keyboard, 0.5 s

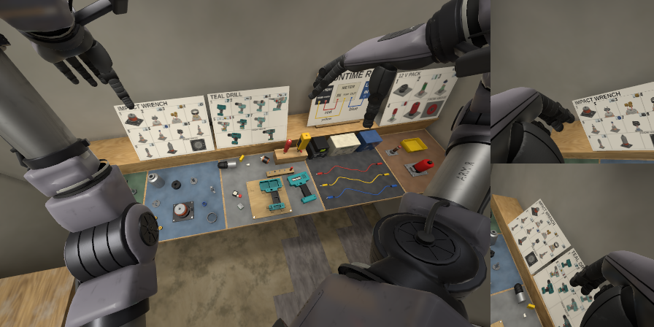R 189 227 258, 0 100 0, -67 0 74, 96, tips 15 -12 123, 26 105 124, 5 106 125, -16 106 122, -40 102 103. L -273 227 309, 0 100 0, 67 0 -74, 96, tips 15 12 123, 26 -105 124, 5 -106 125, -16 -106 122, -40 -102 103. Base. Head -42 61. Camera 1725, 0 87 49, 100 0 0

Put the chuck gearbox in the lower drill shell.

B -78 -116 17.6
